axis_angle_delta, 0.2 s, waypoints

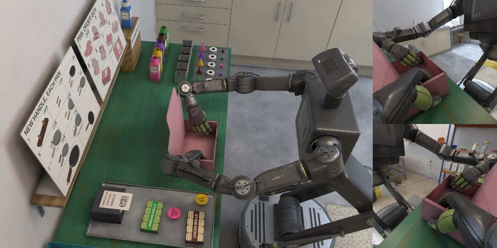R 480 -108 836, -52 3 -85, -19 97 16, 9, tips 16 34 125, 21 58 125, 4 56 125, -13 53 122, -28 55 109. L 484 119 833, -50 -7 -86, 20 96 -19, 8, tips 15 -34 124, 21 -58 126, 4 -57 125, -13 -51 121, -28 -53 109. Base. Camera 461 1143 2160, 7 -69 -72, -99 -12 2

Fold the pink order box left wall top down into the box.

right position: 0.0 0.0 -0.2; rotation: 0.42 0.74 -0.53 1.1; gripper: 0.0; thumb: -0.1 0.5 -0.1; index: 0.0 0.0 0.0; middle: 0.0 0.0 0.0; ring: 0.0 0.0 0.0; little: 0.0 0.0 0.0
left position: -0.2 0.0 -0.4; rotation: 0.31 0.93 0.19 1.3; gripper: 0.0; thumb: 0.0 -0.6 -0.1; index: 0.0 0.4 -0.1; middle: 0.0 0.0 0.0; ring: 0.0 0.0 0.0; little: 0.0 0.0 0.0
base: 1.0 2.6 0.0
